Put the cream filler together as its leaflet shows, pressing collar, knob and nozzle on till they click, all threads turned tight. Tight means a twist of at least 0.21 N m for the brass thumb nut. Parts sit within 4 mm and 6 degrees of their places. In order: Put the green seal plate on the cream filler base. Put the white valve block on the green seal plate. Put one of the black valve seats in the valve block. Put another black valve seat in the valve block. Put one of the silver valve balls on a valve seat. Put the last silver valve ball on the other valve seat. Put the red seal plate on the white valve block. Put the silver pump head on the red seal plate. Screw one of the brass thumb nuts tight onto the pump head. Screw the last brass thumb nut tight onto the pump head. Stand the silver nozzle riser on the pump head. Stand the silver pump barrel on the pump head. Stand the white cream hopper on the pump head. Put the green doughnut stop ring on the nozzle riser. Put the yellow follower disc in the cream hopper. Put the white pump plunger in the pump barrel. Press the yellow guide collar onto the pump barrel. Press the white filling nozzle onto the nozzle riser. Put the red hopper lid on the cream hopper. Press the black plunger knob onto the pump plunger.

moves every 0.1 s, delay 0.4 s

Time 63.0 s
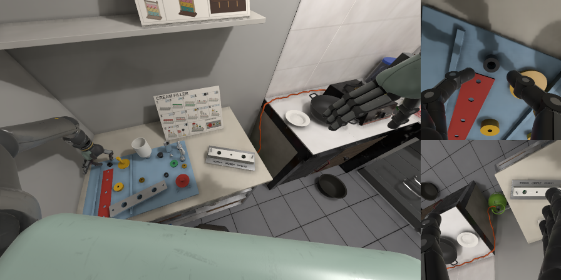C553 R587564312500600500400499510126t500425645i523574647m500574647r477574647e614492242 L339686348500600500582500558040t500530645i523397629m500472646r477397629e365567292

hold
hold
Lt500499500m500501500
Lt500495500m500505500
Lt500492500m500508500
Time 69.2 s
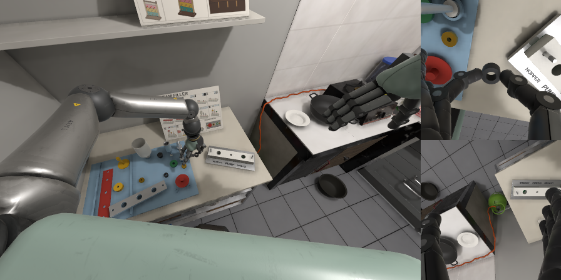C553 R586564312499600500400499510126t500425645i523574647m500574647r477574647e613492241 L473669352500600500587500549021t500520644i523418643m500482646r477415643e412563325

B501497501
B505488504
B510474508
B514462512
B518453515
B520447516
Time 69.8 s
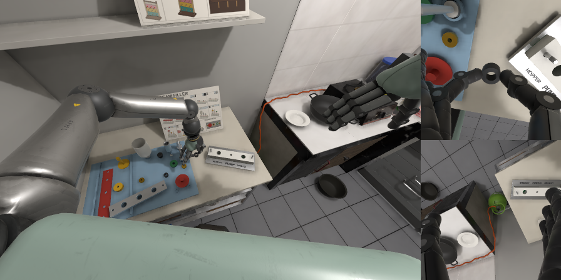C553 R586564312499600500400499510126t500425645i523574647m500574647r477574647e613492242 L473669352500600500587500549021t500520644i523418643m500482646r477415643e413563325

B521445517
B520449517
B517456514
B514464511
B509475508
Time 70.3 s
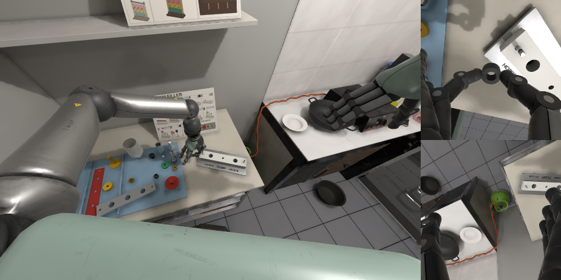C553 R587564312499600500400499510126t500425645i523574647m500574647r477574647e614492242 L473669352500600500587500549021t500520644i523418643m500482646r477415643e413563325

B504489504
hold
hold
hold
hold
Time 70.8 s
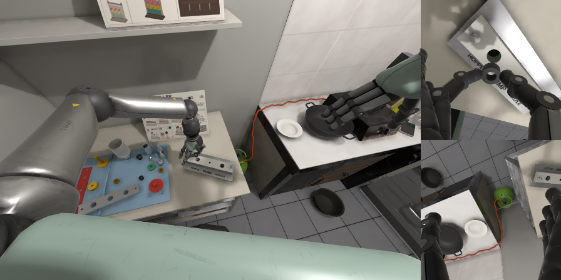C553 R585564312499600500400499510126t500425645i523574647m500574647r477574647e611492241 L471669351500600500587500549021t500520644i523418643m500482646r477415643e410563324

hold
hold
hold
hold
hold
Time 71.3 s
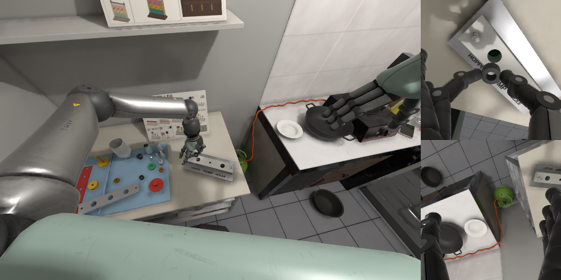C553 R587564312500600501400500510126t500425645i523574647m500574647r477574647e614492242 L473669352501600500587499549021t500520644i523418643m500482646r477415643e414563325

L498504500
L499510501
L499517500
L499520500
L499518499
